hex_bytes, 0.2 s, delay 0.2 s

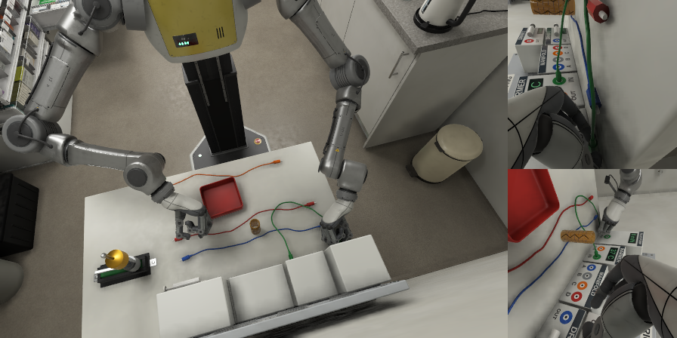R -208 783 172, 2 64 -77, 99 9 11, 9, tips 17 33 122, 18 70 123, 6 46 80, -11 44 71. L 236 924 180, 32 58 -75, 90 5 43, 5, tips 17 -34 122, 18 -65 124, 7 -47 80, -11 -44 71. Base. Camera 1811, -4 90 44, 100 5 0

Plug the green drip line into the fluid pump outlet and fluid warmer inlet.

800800800800800800E91800800800800800800800800800800800800800800800800800800FFF8008008007FD810802800800800800800800800800800
